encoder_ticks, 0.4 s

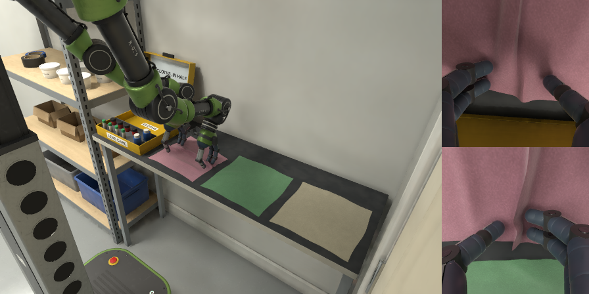R joints -3 15 59 1 -114 2, 464 -201 16, 0 0 -100, 100 1 0, 23, tips 0 -21 144, 12 19 146, -12 20 146. L joints -26 31 35 17 -101 25, 479 -11 17, 1 0 -100, -100 0 -1, 58, tips 0 40 145, 12 -33 147, -12 -36 147. Torso joints 779. Base. Camera -287 -809 718, 68 49 -54, 59 -80 2
2018,2219,2725,2065,746,2075,23,0,-21,144,12,19,146,-12,20,146,1748,2398,2444,2239,894,2328,58,0,40,145,12,-33,147,-12,-36,147,779,0,0,2048

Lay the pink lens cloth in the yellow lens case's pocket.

2018,2220,2721,2065,748,2075,39,0,-28,146,12,28,147,-12,27,147,1748,2400,2440,2239,895,2327,45,0,32,144,12,-26,146,-12,-28,146,778,0,0,2048
